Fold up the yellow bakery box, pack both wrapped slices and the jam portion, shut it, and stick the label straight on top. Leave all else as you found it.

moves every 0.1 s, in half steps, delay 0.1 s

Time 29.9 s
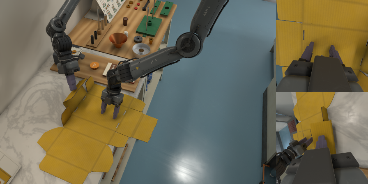C549 R434739461521580444417545533000e435665571 L474766446485594469410500544056e555663459

R508502500502500507500
R437480529
R398480544501500501500
R397490546
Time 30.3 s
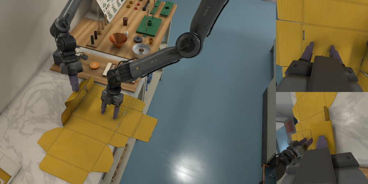C549 R432738461517582445415541534000e436666571 L474766446485594469410500544056e554663459

R397496546504500507500
R402490543506500514500
R433464528508500521500
R469446515509500522500
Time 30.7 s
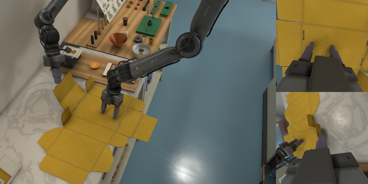C549 R410734470509585449412531535000e427658575 L474766446485594469410500544056e555663459

R492460506506500514500
hold
hold
hold
